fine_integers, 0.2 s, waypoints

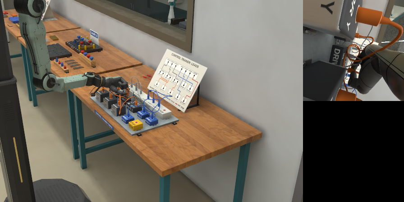R 623 42 85, 51 -75 -42, 84 54 7, 1, tips 21 40 129, 24 67 132, 8 55 75, -14 52 67. Base. Camera -389 -1844 1078, 48 76 -44, 85 -53 1
62320,4230,8488,10265,17772,-5639,121,2144,4031,12942,2442,6671,13210,790,5454,7485,-1369,5240,6656,0,0,0

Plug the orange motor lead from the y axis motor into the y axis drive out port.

62294,4178,7874,10242,17763,-5674,0,2294,5183,12391,2643,5572,12559,790,5454,7587,-1370,5139,6758,-21,0,-1
